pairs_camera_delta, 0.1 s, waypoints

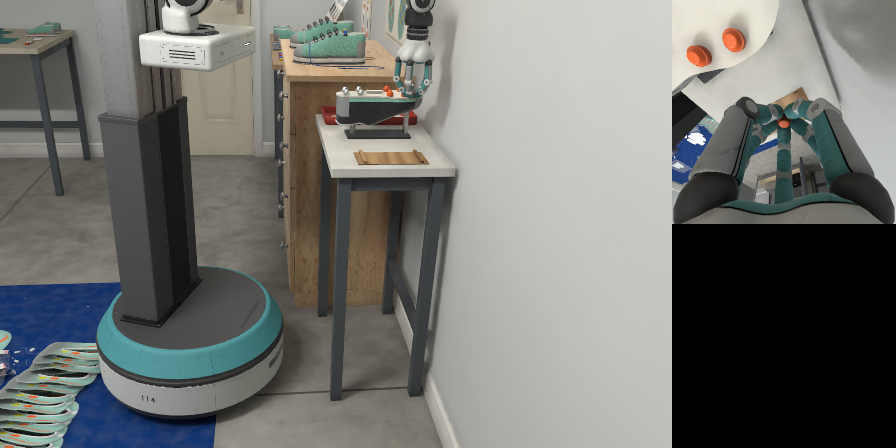R 219 -374 1706, -3 90 43, 20 42 -88, 14, tips 0 -15 145, 15 -5 145, 10 13 145, -8 12 145, -15 -4 145. Camera 1379, 3 -90 -43

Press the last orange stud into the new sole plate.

position x=+11 y=-35 z=+43 rotation rx=+0.1 ry=-0.2 rz=+0.1 grip=-14 thumb thumb_x=+0 thumb_y=+8 thumb_z=-5 index index_x=-13 index_y=+3 index_z=-7 middle middle_x=-9 middle_y=-8 middle_z=-6 ring ring_x=+8 ring_y=-11 ring_z=-7 little little_x=+13 little_y=+4 little_z=-8
